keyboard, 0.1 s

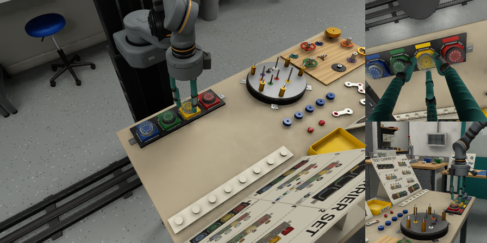R -25 565 545, 0 100 1, 48 -1 88, 50. Base. Camera 616, -6 77 64, 100 8 0

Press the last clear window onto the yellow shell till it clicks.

> f3 x9
